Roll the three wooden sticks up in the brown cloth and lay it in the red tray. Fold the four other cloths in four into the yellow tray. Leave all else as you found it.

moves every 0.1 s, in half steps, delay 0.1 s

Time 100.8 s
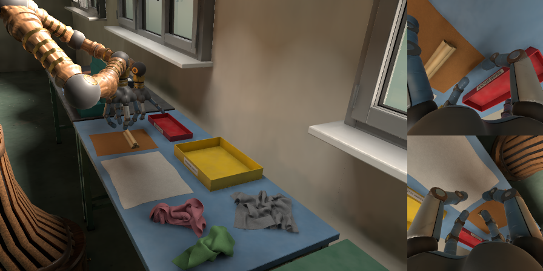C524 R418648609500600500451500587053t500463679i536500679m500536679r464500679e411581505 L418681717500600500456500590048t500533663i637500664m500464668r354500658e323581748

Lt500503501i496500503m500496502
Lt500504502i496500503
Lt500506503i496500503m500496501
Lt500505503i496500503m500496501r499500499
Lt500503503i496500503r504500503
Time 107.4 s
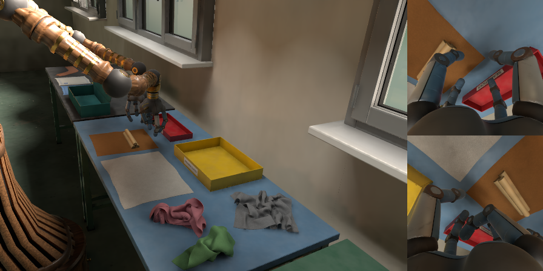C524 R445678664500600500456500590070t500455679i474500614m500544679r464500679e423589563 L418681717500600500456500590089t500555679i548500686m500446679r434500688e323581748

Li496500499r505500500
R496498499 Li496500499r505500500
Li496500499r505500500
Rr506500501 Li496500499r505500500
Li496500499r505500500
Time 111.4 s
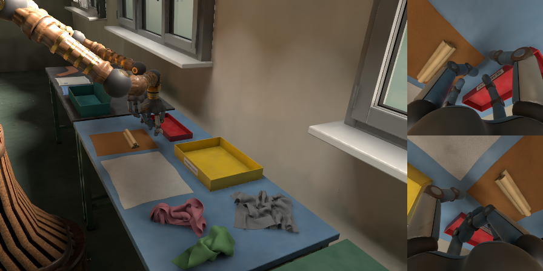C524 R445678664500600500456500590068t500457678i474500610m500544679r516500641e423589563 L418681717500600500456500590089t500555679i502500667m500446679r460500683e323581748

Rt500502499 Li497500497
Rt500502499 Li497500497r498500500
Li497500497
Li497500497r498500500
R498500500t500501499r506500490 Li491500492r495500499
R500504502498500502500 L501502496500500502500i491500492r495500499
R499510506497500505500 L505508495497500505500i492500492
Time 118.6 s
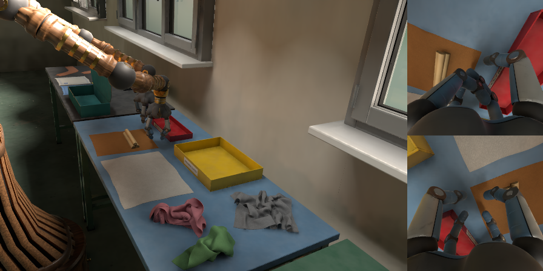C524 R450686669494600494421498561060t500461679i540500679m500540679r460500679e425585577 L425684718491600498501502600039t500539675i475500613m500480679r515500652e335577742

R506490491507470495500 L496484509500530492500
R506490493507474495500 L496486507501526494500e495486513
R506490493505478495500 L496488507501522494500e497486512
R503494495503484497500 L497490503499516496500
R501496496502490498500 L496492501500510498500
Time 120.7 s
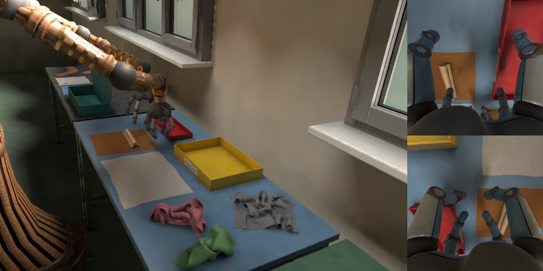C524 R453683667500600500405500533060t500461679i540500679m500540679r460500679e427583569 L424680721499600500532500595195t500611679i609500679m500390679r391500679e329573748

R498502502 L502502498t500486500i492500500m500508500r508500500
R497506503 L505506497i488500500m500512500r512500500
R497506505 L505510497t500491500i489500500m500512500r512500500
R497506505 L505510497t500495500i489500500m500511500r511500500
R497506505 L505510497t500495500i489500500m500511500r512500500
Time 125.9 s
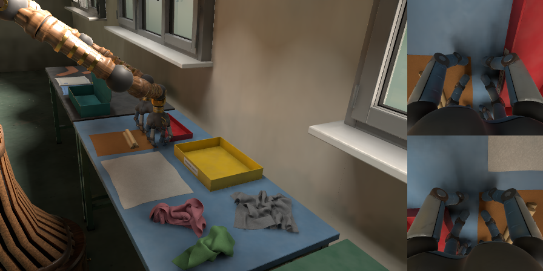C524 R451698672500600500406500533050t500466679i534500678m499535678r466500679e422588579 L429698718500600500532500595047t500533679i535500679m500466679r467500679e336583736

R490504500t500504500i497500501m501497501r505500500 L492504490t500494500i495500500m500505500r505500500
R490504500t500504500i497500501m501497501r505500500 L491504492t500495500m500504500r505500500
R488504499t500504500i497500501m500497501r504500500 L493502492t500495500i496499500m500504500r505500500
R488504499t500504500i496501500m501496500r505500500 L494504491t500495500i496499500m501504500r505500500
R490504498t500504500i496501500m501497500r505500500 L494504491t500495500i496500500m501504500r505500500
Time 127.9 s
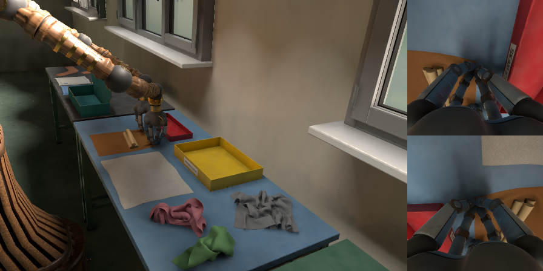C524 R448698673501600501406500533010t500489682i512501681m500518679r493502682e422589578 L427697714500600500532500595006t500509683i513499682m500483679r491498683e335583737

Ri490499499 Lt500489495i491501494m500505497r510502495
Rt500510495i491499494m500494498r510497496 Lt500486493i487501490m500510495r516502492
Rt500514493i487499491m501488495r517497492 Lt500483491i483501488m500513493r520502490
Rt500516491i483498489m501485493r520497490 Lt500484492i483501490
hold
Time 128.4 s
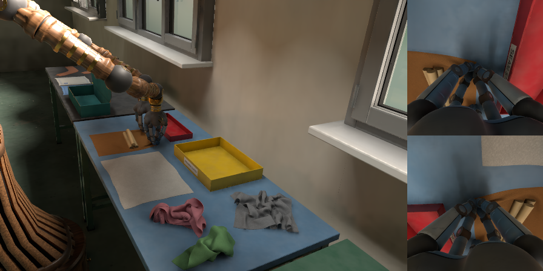C524 R448698673500600500406500533006t500491683i510502682m499517679r493504683e422589578 L427698715500600500532500595004t500507682i511499681m500484679r493496682e335583737

Rt500515492
hold
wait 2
R495504497 L497500495500500500500
R493496496 L495494495500500498500
R491484494500498498500 L493482494501500496500
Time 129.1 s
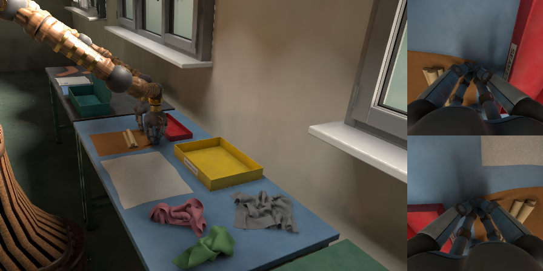C524 R447697672500600500405500533005t500491683i510501682m500516679r493504683e422589578 L427698714500600500532500595004t500507683i511499681m500484679r493496682e335583737

R487474493501498494500 L489472496503500495500
R483470492504500493500 L483470492504500493500
R481472492506500491500 L481472492504500491500
R482474490504500491500 L482474490504500491500
R480478490504500491500 L480478490504500491500
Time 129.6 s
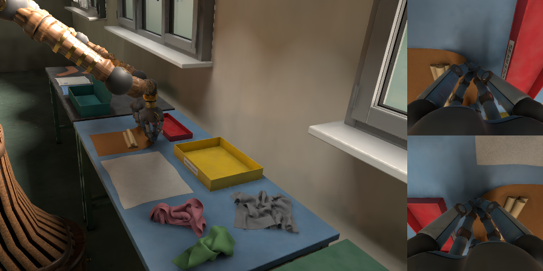C524 R444691671507600503405505532005t500491683i510501682m500516679r493504683e423589571 L424691713507600504532494595004t500507683i511499681m500484679r493496682e328582743

R480478490506500489500 L480480490504500489500
R478480489504500489500 L480480490506500489500
R480482490504500491500 L478482489506500491500
R482486490504500493500 L481484492504500493500e483496511
R486490491504500493500m500488494 L485490493503500495500e490496508
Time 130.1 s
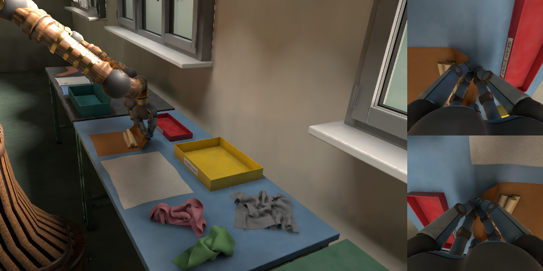C524 R439685668517598508406513533005t500491683i510501682m500516679r493504683e423589562 L419685710517598509531486594004t500507683i511499681m500484679r493496682e319582749

R489494494 L489492494501500496500
R493498496500500498500 L493496494
Re505494507 L496500499500500500500
R498498500 L498500498
hold
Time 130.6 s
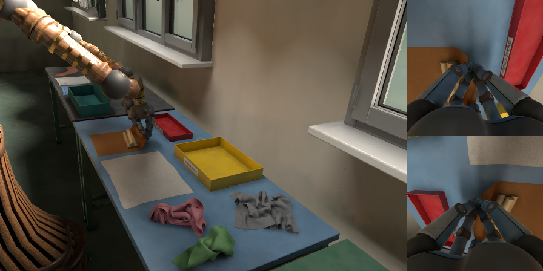C524 R438684668520598509407516533005t500491683i510501682m500516679r493504683e423589560 L417684709520598510531485594004t500507683i511499681m500484679r493496682e317582751

hold
hold
hold
hold
hold
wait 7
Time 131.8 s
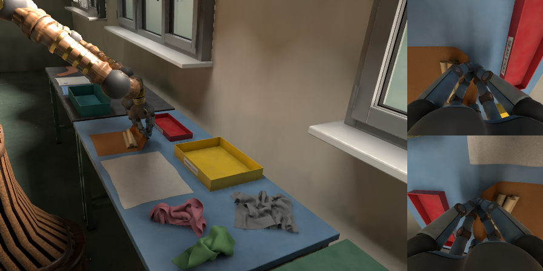C524 R438684668520598509407516533005t500491683i510501682m500516679r493504683e423589560 L417684709519598510531485594004t500507683i511499681m500484679r493496682e317582750

hold
hold
hold
hold
hold
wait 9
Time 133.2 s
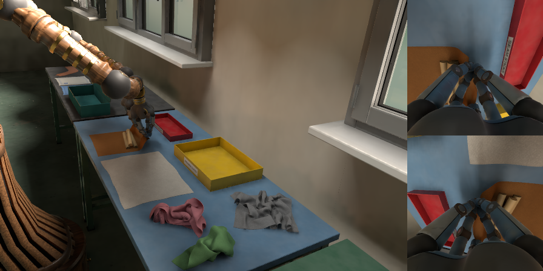C524 R438684668520598509407516533005t500491683i510501682m500516679r493504683e423589560 L417684709519598510531485594004t500507683i511499681m500484679r493496682e317582750

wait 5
L498498500
hold
hold
R493496494500500498500 L493496496503500497500
R486492491503500497500 L485492493503500495500
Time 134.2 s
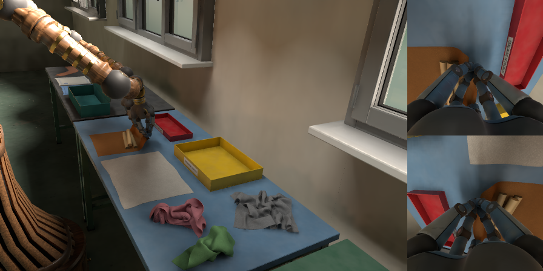C524 R437684668520598509407516533005t500491683i510501682m500516679r493504683e423589560 L417684709520598510530484594004t500507683i511499681m500484679r493496682e317582751

R480488488504500493500 L477488491504500493500
R477488485504500491500 L473488490504500493500
R474490486504500491500 L474490488504500493500
R474494486504500493500 L474492488504500491500
R474498486504500493500 L473496490506500491500
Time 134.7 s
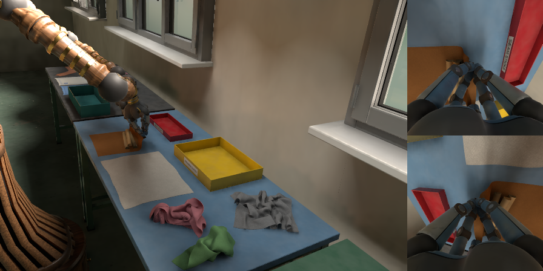C524 R432681664527595513408521534005t500491683i510501682m500516679r493504683e422591554 L411681707527595513529479593004t500507683i511499681m500484679r493496682e310583753

R475498484504500491500 L474498488506500491500
R472500486504500491500 L472500486504500491500
R472504486504500491500 L472502486504500491500
R472506486504500489500 L472506486504500491500
R472506488504500489500 L474508486506500489500
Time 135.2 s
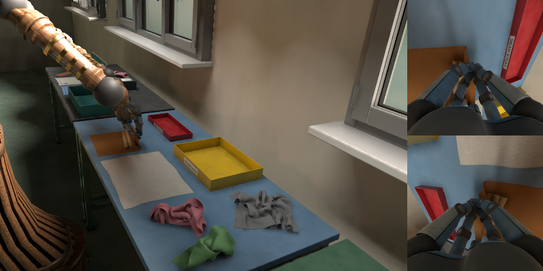C524 R425682661535592517410528535005t500491683i510501682m500516679r493504683e419593549 L404681704535592517527472592004t500507683i511499681m500484679r493496682e302586754

R474510486504500491500 L474510486506500489500
R476512487504500491500 L474512488504500491500
R478512489506500489500 L476514487504500491500
R478514489506500489500 L478516487506500491500
R478518489504500491500 L480518490506500491500
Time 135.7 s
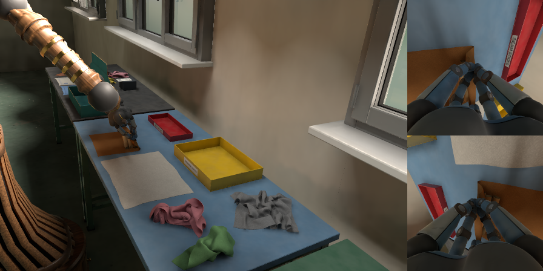C524 R419685658544587522413535536005t500491683i510501682m500516679r493504683e415597545 L398685701544587522524465591004t500507683i511499681m500484679r493496682e294591752

R482522490504500491500 L484520490504500491500
R487522493504500493500 L487520493504500491500
R489518494503500495500 L489518496504500493500
R493514496501500496500 L493514496
R497510497501500496500 L495510497500500498500
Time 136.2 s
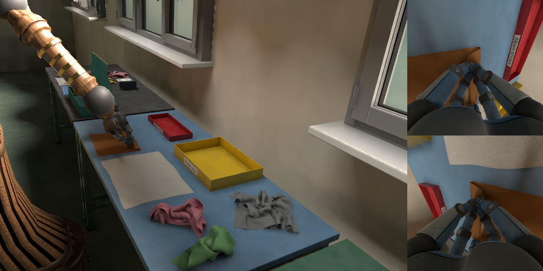C524 R415690656550583525416539537005t500491683i510501682m500516679r493504683e411601544 L395690699551583525521460589004t500507683i511499681m500484679r493496682e289596749

hold
hold
hold
hold
hold
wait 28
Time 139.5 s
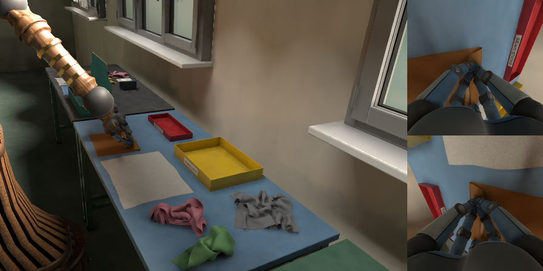C524 R415691656551582525417540537005t500491683i510501682m500516679r493504683e411602544 L394691699551582525521460589004t500507683i511499681m500484679r493496682e288596749

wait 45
R498496498t500515493i482499491m500489494r518496491 L498496500t500485493i484501490r517504491
R497494497t500503497i493499494m500497496r507496496 L498494500t500496497i494501494m500503497r506504496
R497492495t500483500i514499497m500512499r485496499 L496492499t500516500i514501498m500488500r484504500
R499490496t500473497i525499498m501521500r470496497 L496490499t500527497i524501500m500479501r468504500
R499490496t500474497i528499499m501522502r468498496 L496490499t500527497i526500500m500478502r475503495
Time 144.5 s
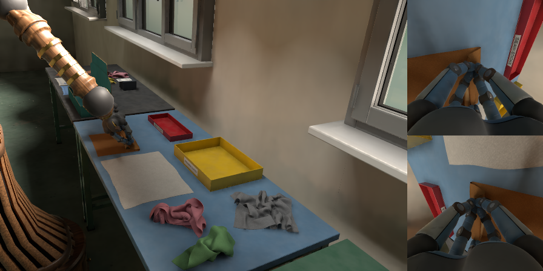C524 R415690656551582525417540537011t500487683i512501680m499518677r492502683e411601544 L394690699551582525521460589009t500511683i513500679m500482677r491497683e288596749

R497490497t500484498i520500500r474500500 L496490499t500518497i519500500r477501497
R497492497t500493498r488500499 Lt500508498
Rm500502500 L498496498
L498496498i501500500r497500500
hold
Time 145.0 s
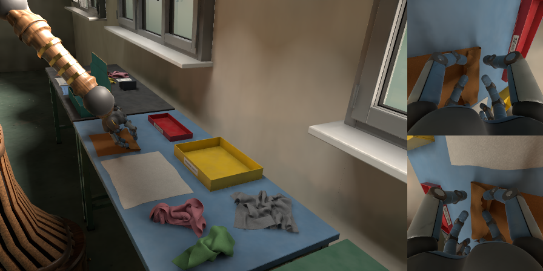C524 R415688655551582525417540537059t500461679i539500679m500540679r461500679e411601543 L394689699551582525521460589058t500539679i540500679m500461679r462500679e288595750

hold
hold
hold
hold
R491486492499500504500 L488486499499500504500
R483474484498500510500 L478474497498500510500
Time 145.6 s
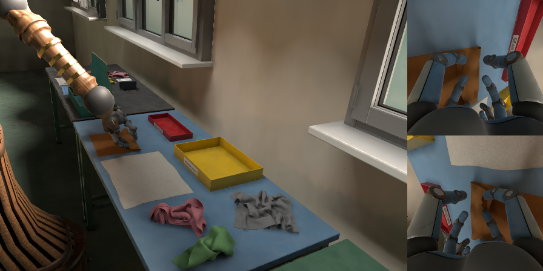C524 R415688655551582525417540537059t500460678i540500679m500540679r460500678e411601543 L394688699551582525521460589059t500539679i540500679m500460679r461500679e288595750

R476466478495500513500 L468466497497500514500
R469464475494500517500 L460466494494500517500
R463476474492500519500 L455476490494500519500
R458490475491500521500 L454488484492500519500
R454496476490500520500 L453496482490500520500
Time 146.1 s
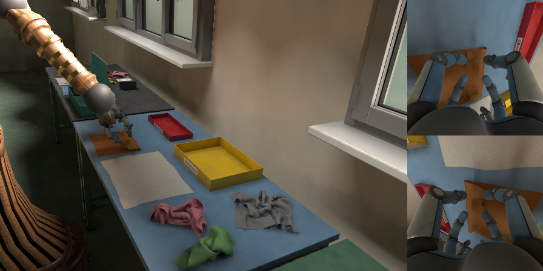C524 R407681649539589521412531536060t500460679i540500679m500540679r460500678e414597538 L384681698540589521526467591059t500539679i540500679m500460679r460500679e287589755

R452498475488500520500 L449500481489500522500e495494505
R450500475490500520500 L447500479489500522500
R448500475490500520500 L446500476490500520500
R446500474487500522500e490510500 L446502474490500520500
R448502477487502522500 L448504475489500522500
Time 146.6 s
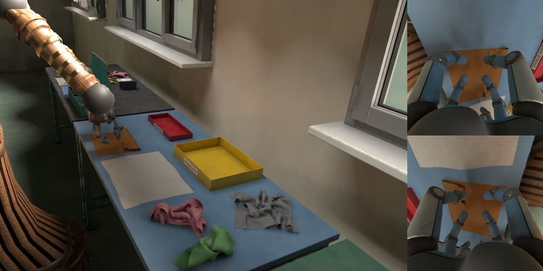C524 R393681642522597512407517533060t500460678i540500679m500540679r460500678e413597537 L369681692522597512531482593059t500539679i540500679m500460679r460500679e285586757

R450506477490502520500 L452504477489500522500
R453508480490500518500 L456506478490500520500
R461514481491500514500 L461514479492500517500
R466520485494500511500 L467522483493500513500
R474520488496500509500 L476520487496500509500
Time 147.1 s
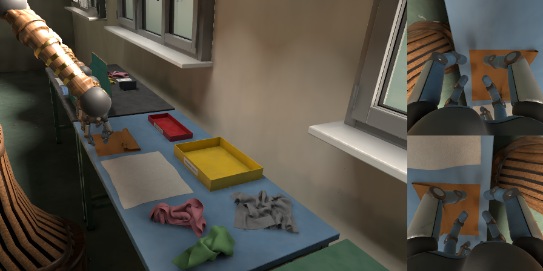C524 R380683636504600502406504533060t500460678i540500679m500540679r460500678e410600537 L356684685504600503533496594059t500539679i540500679m500460679r460500679e285586757

R483514492496500507500 L484514490497500505500
R491508496
L497502497
hold
hold
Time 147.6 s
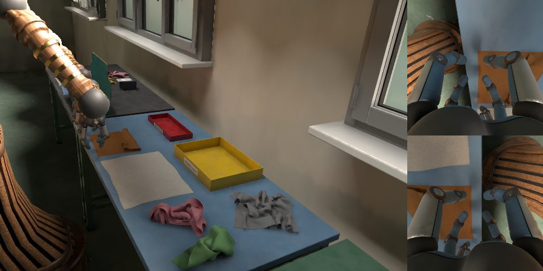C524 R375687634499600499406499533060t500460678i540500679m500540679r460500678e409602537 L352687683500600500533500594059t500539679i540500679m500460679r460500679e284587756

R498504498 L498504498
R498512500 L497512495
R498520500 L497518493
R496524499500502500500 L497522493500498502500e499516487
R496524499 L497524495
